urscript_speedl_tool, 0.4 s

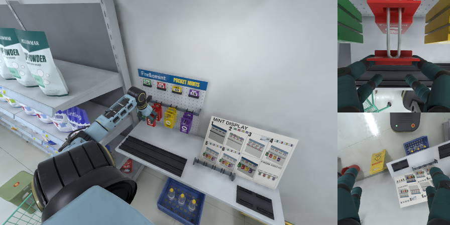R 349 170 22, 0 100 0, -70 0 71, 112, tips 19 -66 131, 19 66 131, -19 66 131, -19 -66 131. L -124 531 574, 13 95 28, 91 0 -42, 52, tips 19 33 131, 19 -35 131, -19 -28 131, -19 28 131. Base. Head 45 40. Camera 763, 0 64 77, 100 0 0

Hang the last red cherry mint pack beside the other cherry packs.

speedl(in_tool([-0.001, 0.000, 0.000, 0.00, 0.00, 0.00]), a=5) # right
rq_move(0) # right
set_thumb([0.000, 0.000, 0.000]) # right
set_index([0.000, 0.000, 0.000]) # right
set_middle([0.000, 0.000, 0.000]) # right
set_ring([0.000, 0.000, 0.000]) # right
speedl(in_tool([0.057, 0.000, 0.020, 0.00, 0.00, 0.00]), a=5) # left
rq_move(171) # left
set_thumb([0.000, 0.003, 0.002]) # left
set_index([0.000, -0.004, 0.000]) # left
set_middle([0.000, -0.003, 0.000]) # left
set_ring([0.000, 0.003, 0.000]) # left
set_base([0.000, 0.000, 0.000])
set_head([0.00, 0.00])
